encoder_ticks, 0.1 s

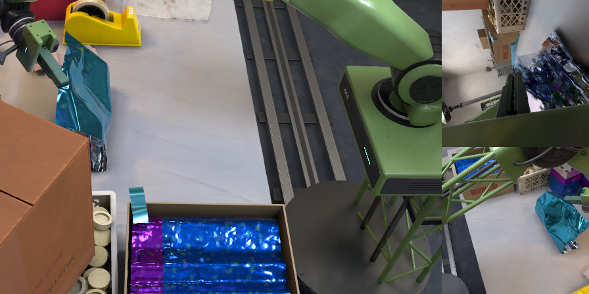R joints 10 58 81 40 101 109, 853 18 911, -58 73 -35, 32 -19 -93, 1. Torso joints 599. Base. Camera 731 987 1821, -16 -65 -74, -99 10 13
2158,2703,2969,2498,3201,3292,1,599,0,0,2048

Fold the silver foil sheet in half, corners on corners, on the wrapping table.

2159,2725,2958,2508,3236,3346,0,599,0,0,2048
